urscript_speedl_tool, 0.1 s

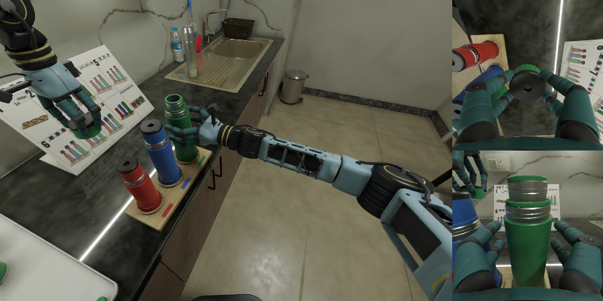R -136 345 430, -92 0 39, 39 0 92, 81, tips 19 -49 131, 19 49 131, -19 48 131, -19 -49 131. L -337 271 339, -1 100 0, -90 -1 44, 37, tips 19 26 130, 19 -27 130, -19 -28 130, -19 27 130. Base. Camera 1366, 0 74 68, 100 0 0

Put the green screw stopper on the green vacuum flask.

speedl(in_tool([0.000, 0.000, 0.000, 0.00, 0.00, 0.00]), a=5) # right
rq_move(70) # right
set_thumb([0.000, 0.000, 0.000]) # right
set_index([0.000, 0.000, 0.000]) # right
set_middle([0.000, 0.000, 0.000]) # right
set_ring([0.000, 0.000, 0.000]) # right
speedl(in_tool([-0.144, -0.221, -0.116, 0.00, -0.01, -1.64]), a=5) # left
rq_move(204) # left
set_thumb([0.000, 0.000, 0.000]) # left
set_index([0.000, 0.000, 0.000]) # left
set_middle([0.000, 0.000, 0.000]) # left
set_ring([0.000, 0.000, 0.000]) # left
set_base([0.000, 0.000, 0.00])
